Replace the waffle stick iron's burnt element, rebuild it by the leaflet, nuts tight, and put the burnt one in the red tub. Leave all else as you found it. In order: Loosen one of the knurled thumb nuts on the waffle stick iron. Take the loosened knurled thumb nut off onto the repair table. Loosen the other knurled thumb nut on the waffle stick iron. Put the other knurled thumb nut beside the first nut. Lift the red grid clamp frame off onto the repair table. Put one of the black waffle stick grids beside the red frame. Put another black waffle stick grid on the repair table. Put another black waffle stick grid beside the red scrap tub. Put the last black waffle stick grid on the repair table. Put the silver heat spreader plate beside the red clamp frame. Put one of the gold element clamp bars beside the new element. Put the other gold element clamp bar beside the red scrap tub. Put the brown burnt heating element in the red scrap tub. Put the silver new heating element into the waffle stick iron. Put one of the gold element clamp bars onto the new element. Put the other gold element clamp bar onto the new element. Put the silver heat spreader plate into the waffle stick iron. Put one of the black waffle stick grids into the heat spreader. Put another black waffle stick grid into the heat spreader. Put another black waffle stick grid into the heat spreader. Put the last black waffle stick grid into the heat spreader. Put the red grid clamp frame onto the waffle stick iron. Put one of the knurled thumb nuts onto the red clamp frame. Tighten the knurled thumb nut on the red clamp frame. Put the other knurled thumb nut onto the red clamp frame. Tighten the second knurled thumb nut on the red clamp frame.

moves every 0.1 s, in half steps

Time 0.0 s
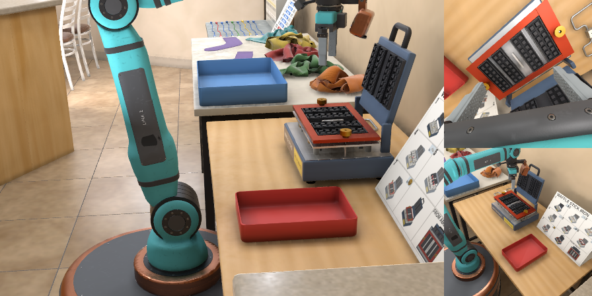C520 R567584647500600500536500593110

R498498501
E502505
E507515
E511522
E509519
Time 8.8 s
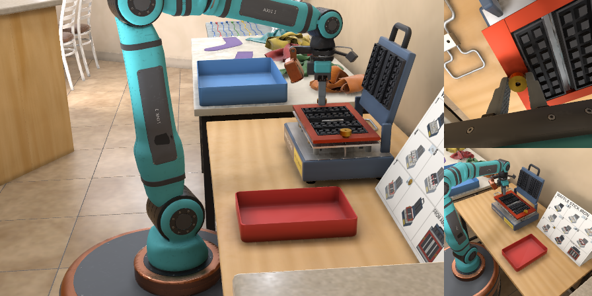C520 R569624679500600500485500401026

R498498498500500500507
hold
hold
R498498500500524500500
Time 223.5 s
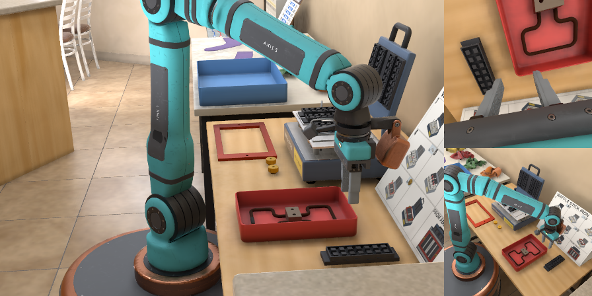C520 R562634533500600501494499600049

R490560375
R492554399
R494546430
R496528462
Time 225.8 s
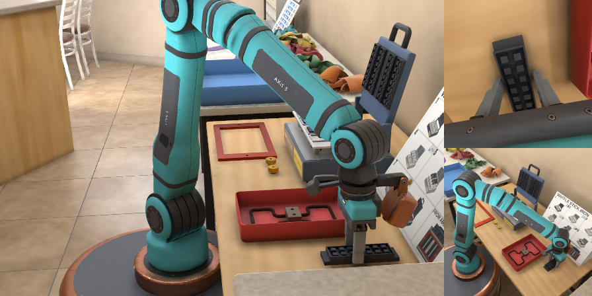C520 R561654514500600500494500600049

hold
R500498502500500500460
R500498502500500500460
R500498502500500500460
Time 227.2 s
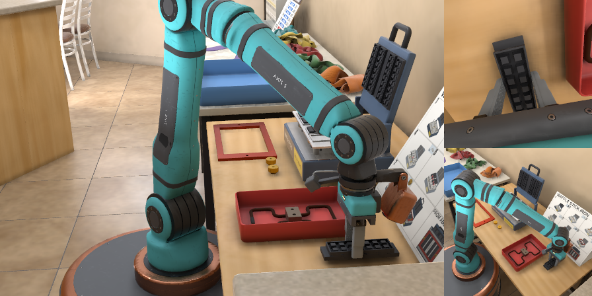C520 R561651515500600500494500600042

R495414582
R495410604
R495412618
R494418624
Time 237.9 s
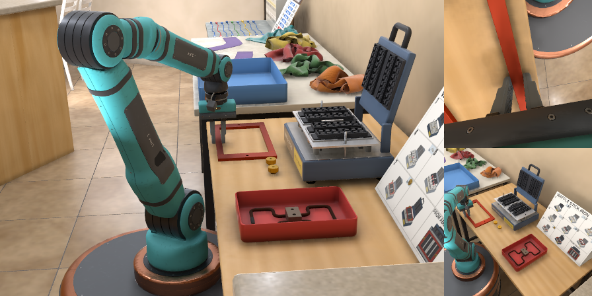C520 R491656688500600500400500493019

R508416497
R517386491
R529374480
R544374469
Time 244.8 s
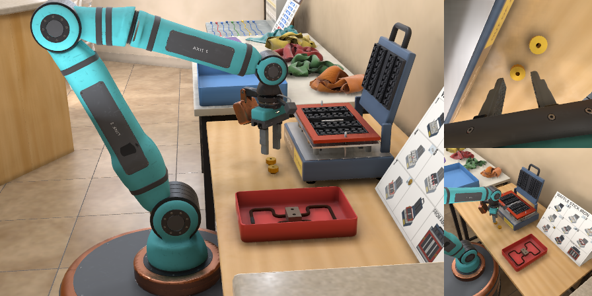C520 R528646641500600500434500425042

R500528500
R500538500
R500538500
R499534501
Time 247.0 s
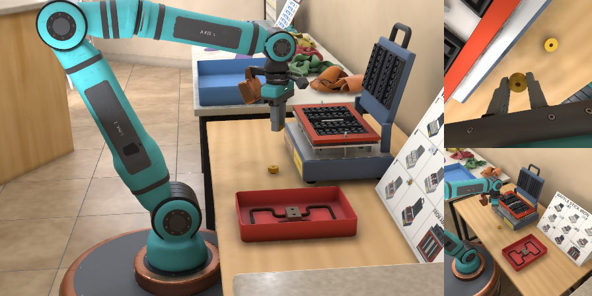C520 R535629647500600500450500413027

R582418578500470500500
R588434587500470500500
R594454593500470500500
R598472596500470500500
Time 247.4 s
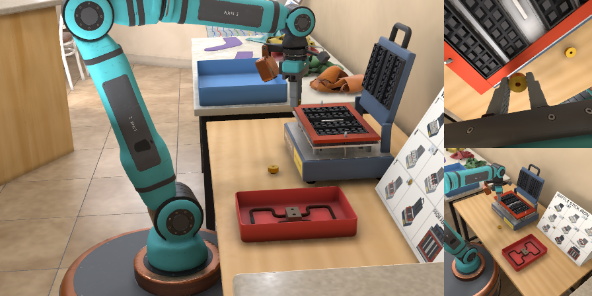C520 R549617660500600499466500406027

R599490596502470499500
R594502592502472499500
R576510575502476499500
R554514555502482500500
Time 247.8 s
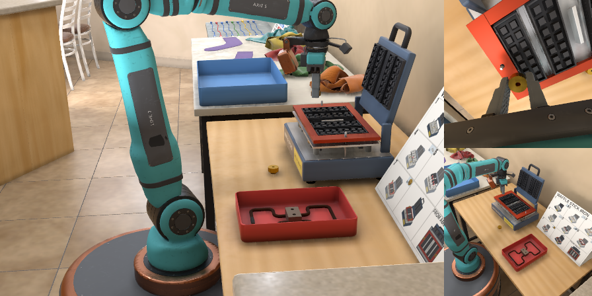C520 R565617675500600500481500402027

R530510531
hold
hold
hold
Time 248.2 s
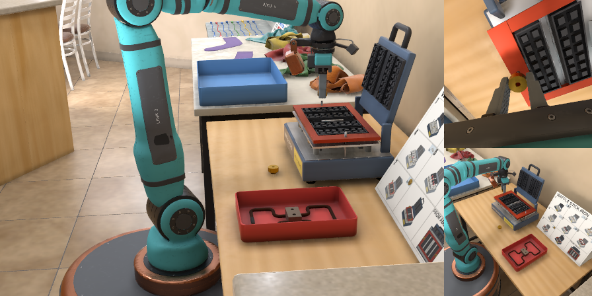C520 R569618679500600500486500401027

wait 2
R496504501
R496512501
R496518501
R498518498
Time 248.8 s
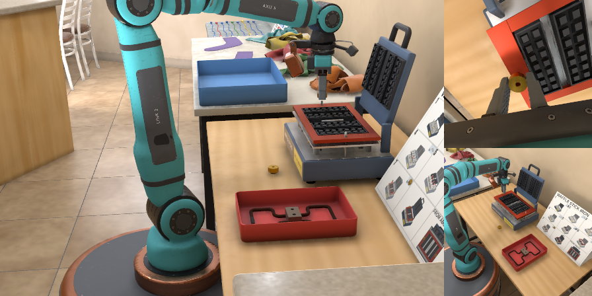C520 R569620679500600500485500401027

R498518498
R498516498
hold
R498504500
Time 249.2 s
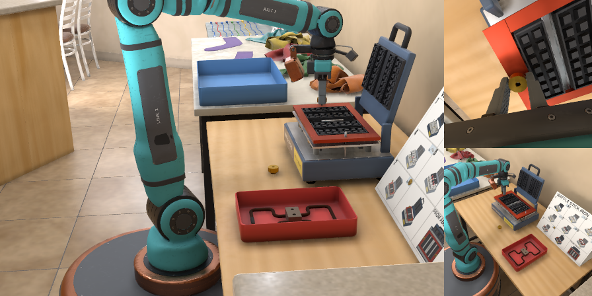C520 R569623679500600500485500401027

hold
hold
R498500500500544500500
R498502500500588500500
R498502498500624500500
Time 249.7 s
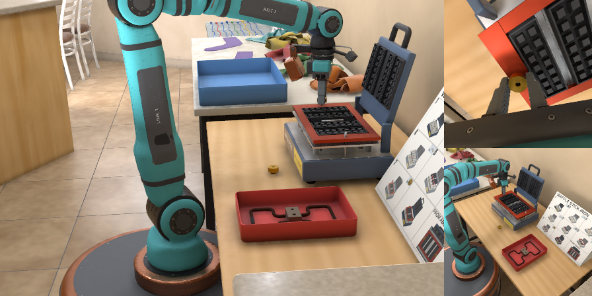C520 R569623679500600500467500406027

R497500499500636500500
R499502498500640500500
R499502498500640500500
R498500499500640500500
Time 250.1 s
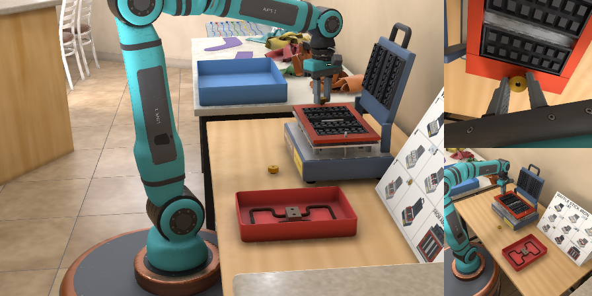C520 R569623679500600500410500456027

R498500499500640500500
R498500499500640500500
R498502500500640500500
R498502500500640500500
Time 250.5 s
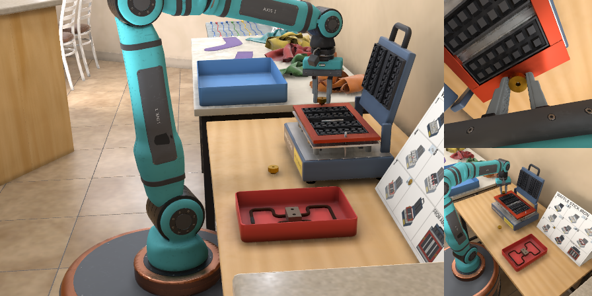C520 R569623679500600500406500533027

R497502499500640500500
R497502499500640500500
R499500499500640500500
R498500499500640500500
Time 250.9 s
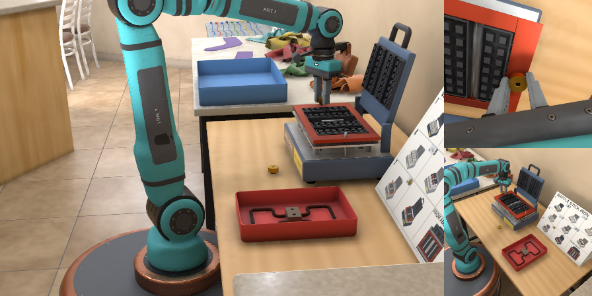C520 R569623679500600500458500591027

R498502499500642500500
R498502500500642500500
R498502500500640500500
R498502500500640500500
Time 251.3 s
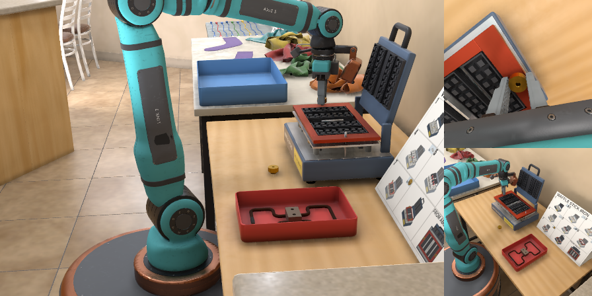C520 R569623679500600500536500593027

R497500499500640500500
R499502498500640500500
R499502499500640500500
R498502499500640500500
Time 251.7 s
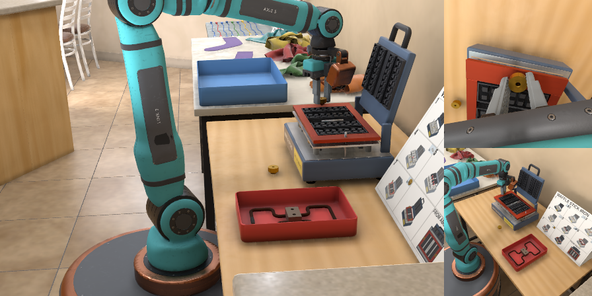C520 R569623679500600500592500540027

R498502499500640500500
R498502500500640500500
R498500500500634500500
R498500500500596500500
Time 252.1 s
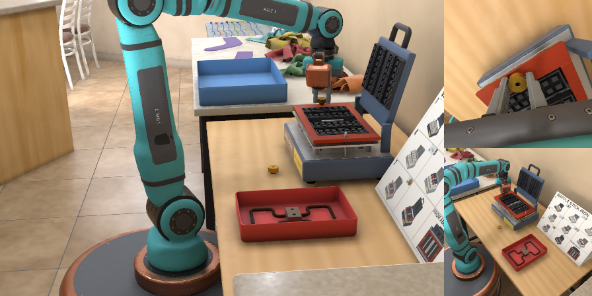C520 R569623679500600500593500463027

R497500499500554500500
hold
hold
hold
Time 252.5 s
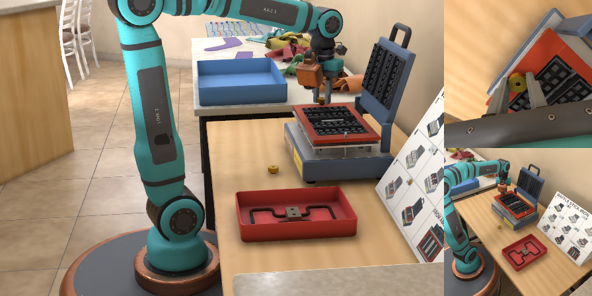C520 R569623679500600500582500442027

hold
R499502498499500498510
R499502498499500498507
hold
R499502498500500500500
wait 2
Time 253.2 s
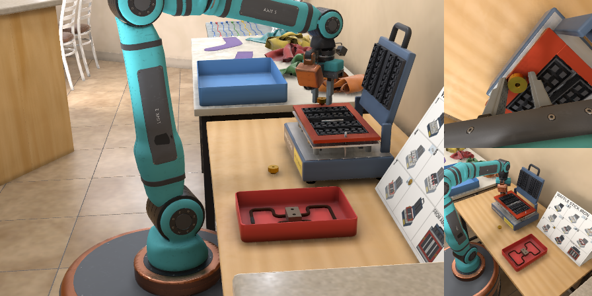C520 R569624679500600500582500442034

R497496500500476500500
R497496500500434500500
R497496499500394500500
R498498501499370498500
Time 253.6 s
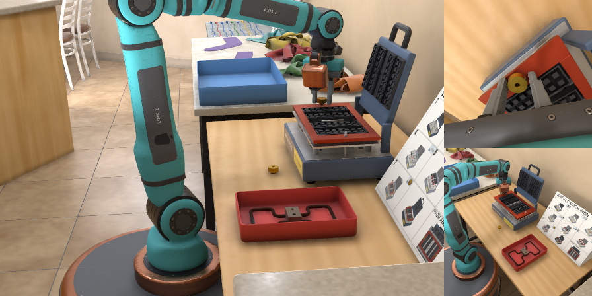C520 R569624679500600500595500468034

R498496501499364498500
R498496500500362498500
R498496500500362500500
R496498499500360500500
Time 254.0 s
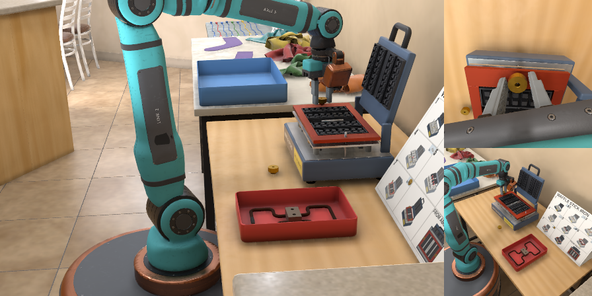C520 R569623679500600500590500544034

R498498499500360500500
R498498499500360500500
R499496498500362500500
R497498499500362500500
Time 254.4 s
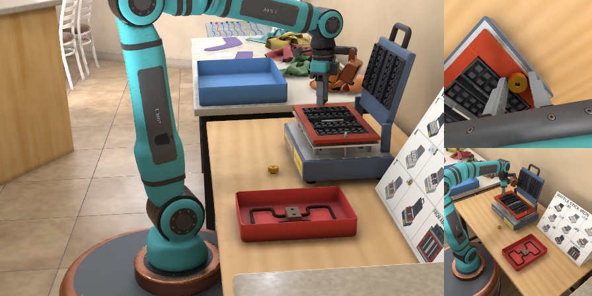C520 R569624679500600500531500595034

R497496499500362500500
R498498500500362500500
R498496500500362500500
R498498499502362501500
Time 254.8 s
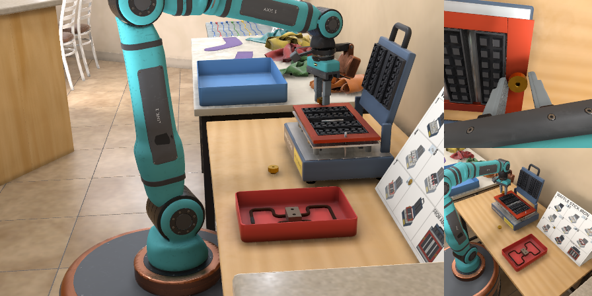C520 R569623679500600499454501589034

R496498498502360501500
R497498497500360500500
R497496500500360500500
R497496499500362500500
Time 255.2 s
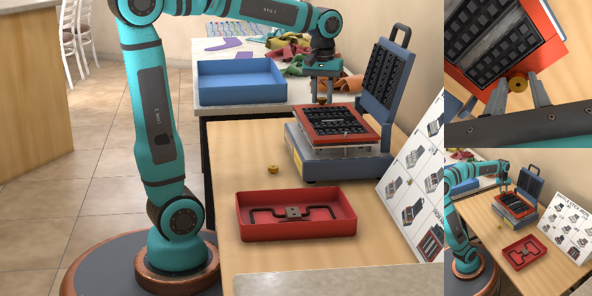C520 R569623679500600500404500528034

R498496501500362500500
R498498498500362500500
R498498500500362500500
R498498499500362500500
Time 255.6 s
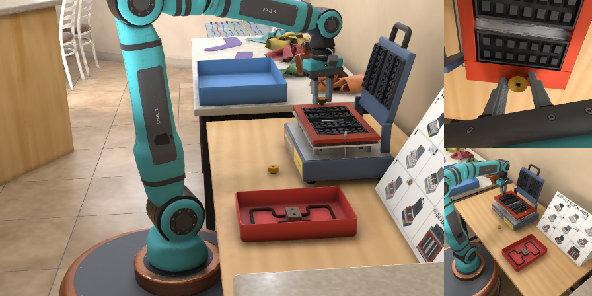C520 R569623679500600500413500451034

R498498499500362500500
R498498499500360500500
R499498498498384501500
R497498499498426501500
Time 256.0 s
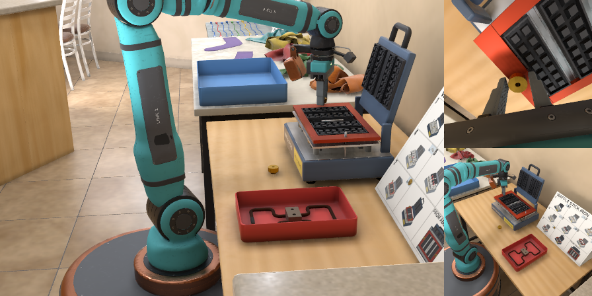C520 R569623679500600500472500404034

hold
R498496500
hold
hold
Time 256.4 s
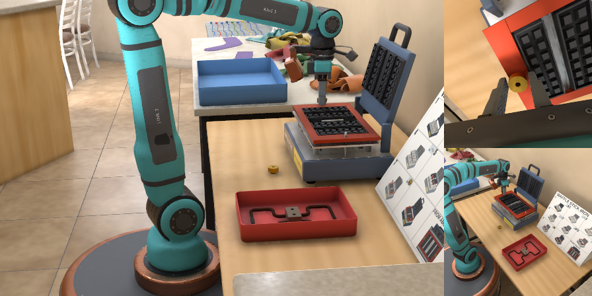C520 R569623679500600500486500401034

R498498500500502500466
hold
hold
hold
R498498500500506500500
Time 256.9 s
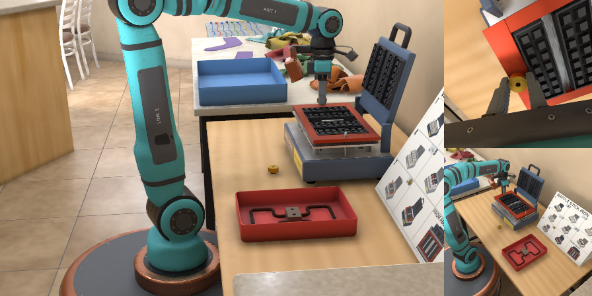C520 R569623679500600500485500401027

R498498500500544500500
R498498498502586500500
R498498498502620500500
R497498499502634499500
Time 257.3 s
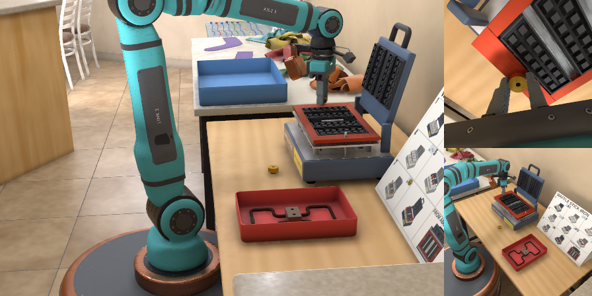C520 R569623679500600500450500414027

R497498499500638500500
R497498500500640500500
R497498500501638498500
R498498499501638498500
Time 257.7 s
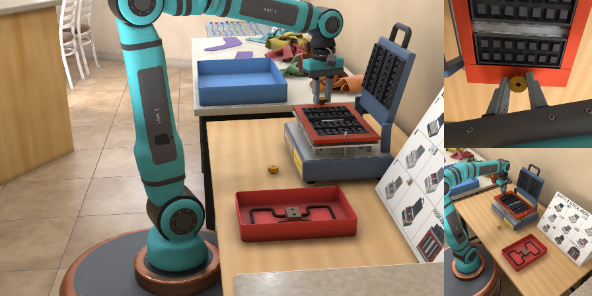C520 R569623679500600500403500475027

R498498500500638498500
R498498500500640498500
R498498500500640498500
R498498501500640500500
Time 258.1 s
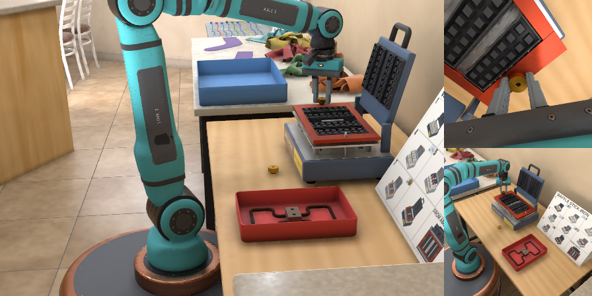C520 R569623679500600500415500552027

R500498500500638500500
R500498500499638499500
R500498500498638499500
R500498500500640500500
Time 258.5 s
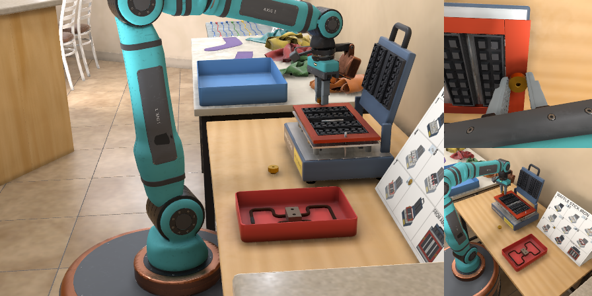C520 R569623679500600500477500597027

R500498500500640500500
R500498500500638500500
R500498500500638500500
R499498498500638500500
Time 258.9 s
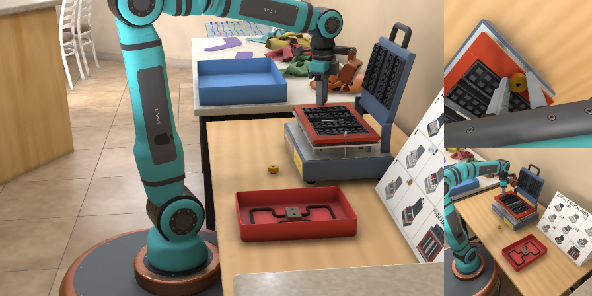C520 R569623679500600500545500589027

R499498498500640500500
R499498499500640500500
R498498499500638500500
R498498499500638500500
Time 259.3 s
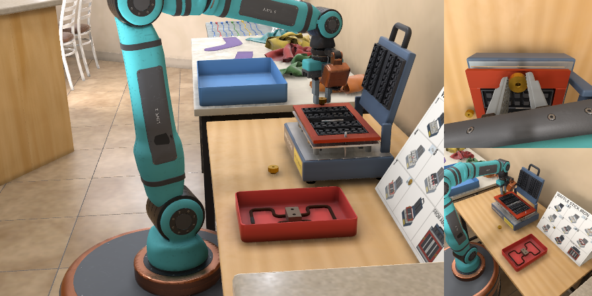C520 R569623679500600500598500520027

R498498500500638500500
R498498498500632500500
R498498498500596500500
hold
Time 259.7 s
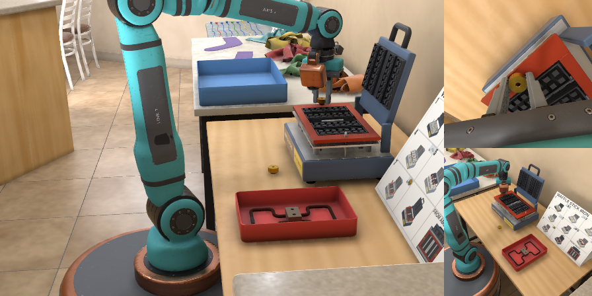C520 R569623679500600500586500449027

hold
hold
hold
hold
R499498498500500500510
